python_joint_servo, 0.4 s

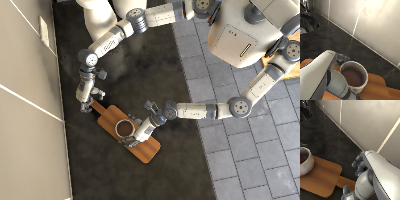R joints 65 52 -48 50 91 -59 1, 596 -362 69, 6 44 -90, 99 -12 1, 33, tips 16 14 109, 16 80 110, 6 44 74, -10 40 66, -21 39 60. L joints 73 -6 -85 54 26 -39 120, 611 -195 57, 24 -73 -64, -95 -31 0, 96, tips 15 12 123, 21 -105 125, 4 -106 126, -12 -107 122, -29 -104 102. Torso joints 577. Camera 698 -15 1109, -23 -15 -96, -55 83 0
right.servo_j([1.137, 0.913, -0.835, 0.879, 1.580, -1.038, 0.011])
right.gripper.move(0.033)
right.move_thumb(0.016, 0.014, 0.109)
right.move_index(0.016, 0.080, 0.110)
right.move_middle(0.006, 0.044, 0.074)
right.move_ring(-0.010, 0.040, 0.066)
right.move_little(-0.021, 0.039, 0.060)
left.servo_j([1.267, -0.100, -1.489, 0.937, 0.456, -0.683, 2.088])
left.gripper.move(0.096)
left.move_thumb(0.015, 0.012, 0.123)
left.move_index(0.021, -0.105, 0.125)
left.move_middle(0.004, -0.106, 0.126)
left.move_ring(-0.012, -0.107, 0.122)
left.move_little(-0.029, -0.104, 0.102)
torso.move(0.577)

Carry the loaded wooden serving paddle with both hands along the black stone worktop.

right.servo_j([1.137, 0.914, -0.835, 0.879, 1.580, -1.037, 0.011])
right.move_thumb(0.016, 0.013, 0.109)
right.move_little(-0.021, 0.039, 0.059)
left.servo_j([1.267, -0.030, -1.484, 1.030, 0.470, -0.693, 2.071])
left.move_thumb(0.015, 0.013, 0.123)
left.move_index(0.021, -0.106, 0.125)
left.move_middle(0.004, -0.107, 0.125)
